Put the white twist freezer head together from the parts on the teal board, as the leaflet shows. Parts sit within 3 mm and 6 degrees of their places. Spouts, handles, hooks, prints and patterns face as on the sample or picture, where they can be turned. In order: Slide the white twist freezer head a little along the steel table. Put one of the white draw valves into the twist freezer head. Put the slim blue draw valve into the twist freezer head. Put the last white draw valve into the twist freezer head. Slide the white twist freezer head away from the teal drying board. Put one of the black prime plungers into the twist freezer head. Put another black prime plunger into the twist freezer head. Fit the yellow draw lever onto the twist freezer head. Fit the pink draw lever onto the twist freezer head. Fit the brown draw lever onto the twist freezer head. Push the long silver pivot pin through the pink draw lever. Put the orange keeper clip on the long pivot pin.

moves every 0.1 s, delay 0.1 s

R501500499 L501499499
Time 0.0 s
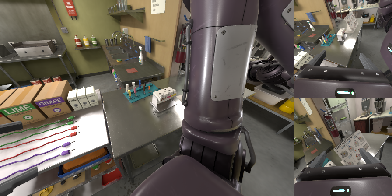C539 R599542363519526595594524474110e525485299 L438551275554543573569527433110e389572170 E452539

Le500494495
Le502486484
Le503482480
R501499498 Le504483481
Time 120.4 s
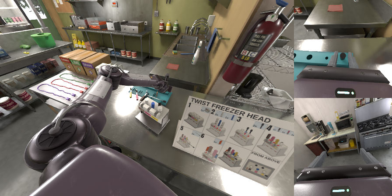C544 R637541134595526483477524406110e571483205 L545634423534560573588507453032e457559344 E540544

hold
hold
hold
hold
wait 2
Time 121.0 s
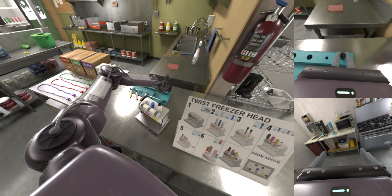C544 R637541134595526483477524406110e571483205 L545634423534560573588507453017e457559344 E540544

hold
L500492498
L499485497
L499478495
L497475493500501500500
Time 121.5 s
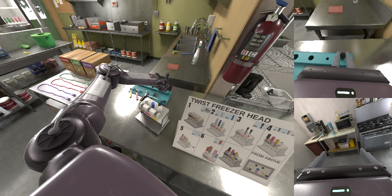C544 R637541134595526483477524406110e571483205 L545630422534560573588507453017e456557344 E540544

L493477486499505500500
L488481478498509501500
L483483471498513501500
L479483465497515501500
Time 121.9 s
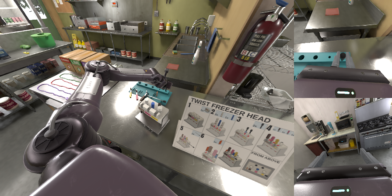C544 R637541134595526483477524406110e570483205 L542620415540561568583507445017e447553343 E540544

L476483460497517501500
L475483457497518502500
L475482455497519502500
L475481455497519502500
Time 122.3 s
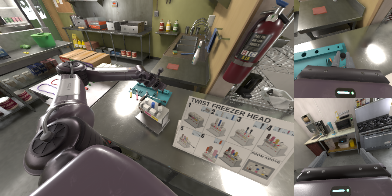C544 R637541134595526483477524406110e571483205 L531613398554565553566506425017e427551336 E540544

L474481455496518501500
L475479455496518501500
L476476457497517502500
L477472461497516502500
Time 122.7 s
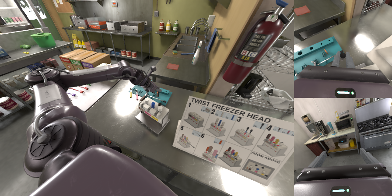C544 R637541134595526483477524406110e571483205 L521604379565568534544504410017e409552325 E540544

L481471469497513501500
L486473476498510501500e492506490
L490487482499508501500e495506494
L493501488499506501500e497505494
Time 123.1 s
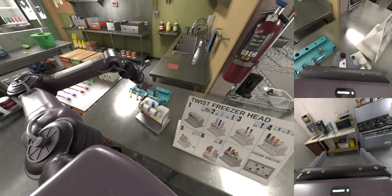C544 R637540134595526483477524406110e571482206 L513592367569570521527502404017e402554317 E540544

L497508494
L498510497
L499507498
hold
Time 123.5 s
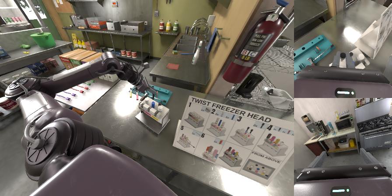C544 R637540134595526483477524406110e571483206 L512596364569570517524501403017e400556314 E540544

hold
hold
L500503499
L501508500500500499500
L501510500
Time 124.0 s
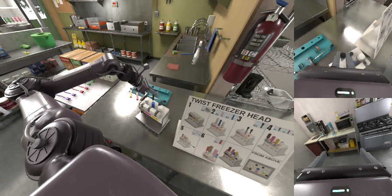C544 R637540134595526483477524406110e571483206 L512597364569570517524501403017e400556314 E540544

L500510499500500499500
L500508499
L500505499
L499504499
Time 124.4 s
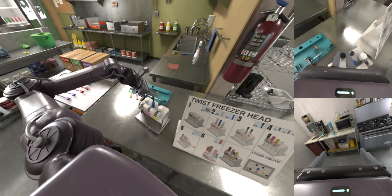C544 R637540134595526483477524406110e571483206 L512602365570569517524501403017e400556314 E540544

L499505499
hold
hold
hold
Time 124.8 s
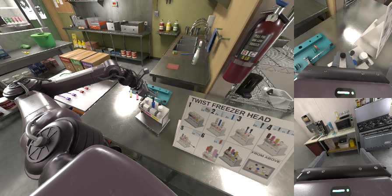C544 R637540134595526483477524406110e571483206 L512603365570569517524501403017e400556314 E540544

hold
L500506499
L500511499
L500515499500500499500
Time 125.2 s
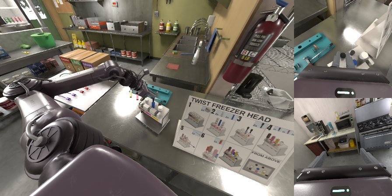C544 R637540134595526483477524406110e571483206 L512605365570569518524501403017e400556314 E540544

L500518500
L499520500
L499520499
L499520499
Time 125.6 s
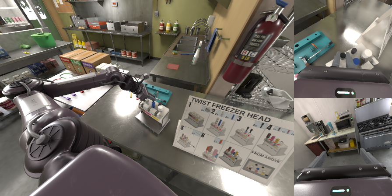C544 R637540134595526483477524406110e571483207 L512612365571568517523500403017e400556314 E540544

L499519499
L499517499500500500500
L499518499
L499519499
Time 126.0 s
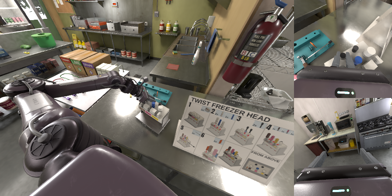C544 R637541134595526483477524406110e572483208 L513615366572567518523501403017e400556315 E540544

hold
L499515499
L499510499
L499506499
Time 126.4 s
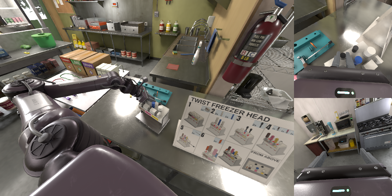C544 R637541134595526483477524406110e572483207 L513615366572567518523501403017e399556315 E540544

L499503499
hold
hold
hold
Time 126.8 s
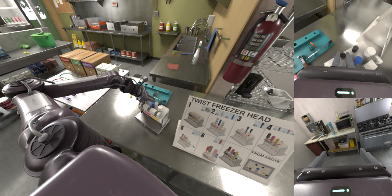C544 R637540134595526483477524406110e571483207 L512614365571568518523501403017e399556314 E540544

L499499499500500500500
hold
hold
hold
L499499499500500500510
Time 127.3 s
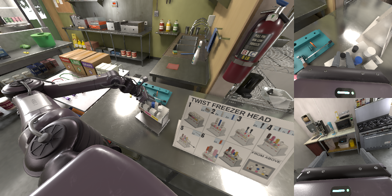C544 R637540134595526483477524406110e571483206 L512614365572568517523500403017e399556313 E540544

L499499499500500500506
hold
hold
L499498498
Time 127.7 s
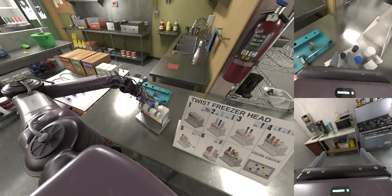C544 R637540134595526483477524406110e571483206 L512614365572568517523500403027e399556313 E540544

L495495497500500501500
L491489496
L487482495
L485476496500499500500
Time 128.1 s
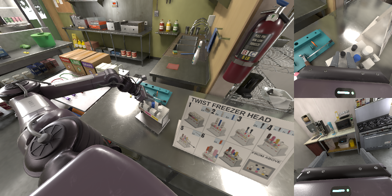C544 R637540134595526483477524406110e571483206 L509611364571568517523500403023e398556311 E540544

L486472499500497500500
L488476505500494500500
L487493512499488501500
L485507518499483501500
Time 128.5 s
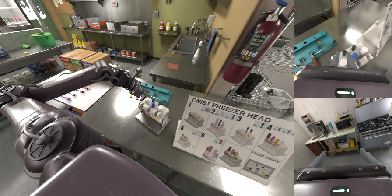C544 R637540134595526483477524406110e571483206 L503602366568569524534500406023e394557306 E540544

L483514520500482500500e496504492
L482514519500482500500e496504493
L481513519500481500500e499504496
L481513519500481500500e500501498
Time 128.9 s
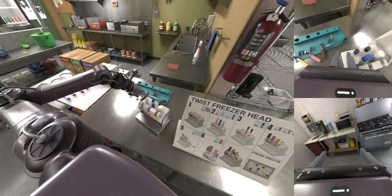C544 R637540134595526483477524406110e571483206 L496607374560569540555500417023e393558303 E540544

L482513519500481500500e500498500
L482514518500481501500e501499503
L482514519500481501500
L481514519500482500500
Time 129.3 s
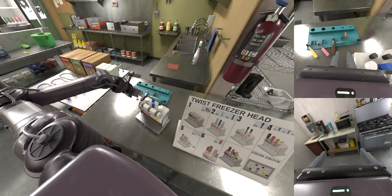C544 R637540134595526483477524406110e571483206 L488613383546570555577500436023e393558303 E540544

L480513518500482500500
L480513517500481500500
L481513517500481500500
L481513517499481501500
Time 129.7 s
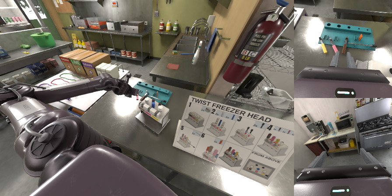C544 R637540134595526483477524406110e571483206 L479620392527570566593499463023e396557308 E540544

L481513518499481501500
L481513517500482500500
L480513516500482500500
L481514516500482501500
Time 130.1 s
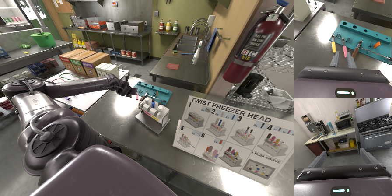C544 R637540134595526483477524406110e571483206 L470627400507571570600499490023e400555315 E540544

L483517515500484501500
L487520514500488500500
L492523511500493500500
L496522507500497500500
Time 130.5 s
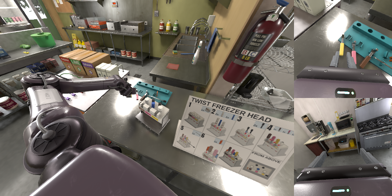C544 R637540134595526483477524406110e571483206 L465634407494571570600500508023e405555321 E540544

L498516504
L499510502
hold
R500500498
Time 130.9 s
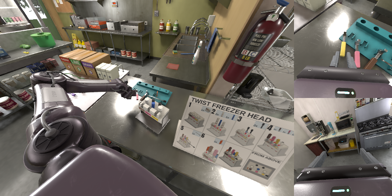C544 R637540134595526483477524406110e571483206 L464641409493571570600500510023e409555324 E540544

hold
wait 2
L499503502500501500506
L499507504500502501500
L499510505500502501500
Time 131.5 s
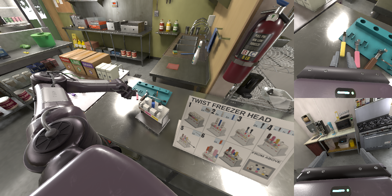C544 R637540134595526483477524406110e571483206 L464642409494571570600500509023e409555325 E540544

L499511505501502500500
L499511505
L500510504500501500500
L500508503
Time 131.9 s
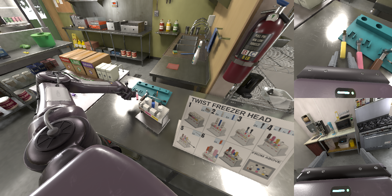C544 R637540134595526483477524406110e571483206 L464647412495570571600500506029e412556327 E540544

L500506502e507498507
L500503500
L500499500
hold
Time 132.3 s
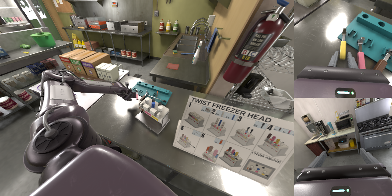C544 R637540134595526483477524406110e571483206 L464650413496571571600500506029e414555328 E540544

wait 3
L500499499500500500497
hold
hold
L500499499500500500496
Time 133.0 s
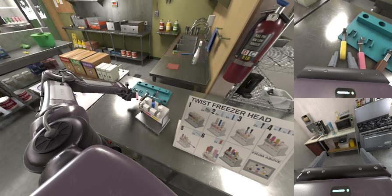C544 R637540134595526483477524406110e571483206 L463650413496571570600500506029e414555328 E540544

hold
L500498499500500500497
hold
L500499499501500500497
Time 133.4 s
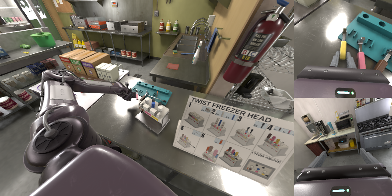C544 R637540134595526483477524406110e571483206 L464650413496571570600500506022e414555328 E540544

hold
L500499498500500500497
hold
hold
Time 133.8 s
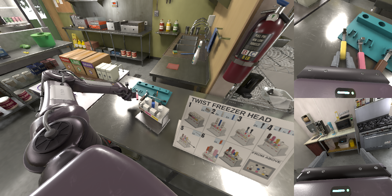C544 R637540134595526483477524406110e571483206 L464650413495571571600500506019e414555328 E540544

L500499499500500500496
L500499499500500500509
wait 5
L499497499500500500509
L499495500501500500500
L500491501502500500500
L500487501503500500500
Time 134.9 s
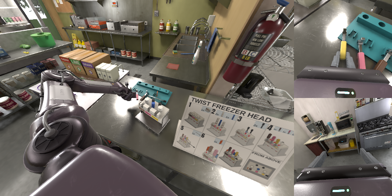C544 R637540134595526483477524406110e571483206 L463649414495570571600500506019e413555328 E540544

L500484502504501500500
L500482504505502500500
L499479507506502500500
L500478509506503500500
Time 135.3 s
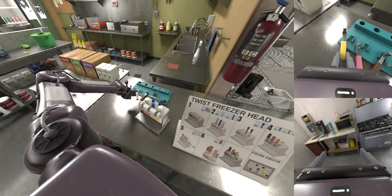C544 R637540134595526483477524406110e571483206 L463643415496567575600500505019e411555326 E540544

L500479512506504500500
L499480515506506500500
L499481517506507500500
L499483517506507500500
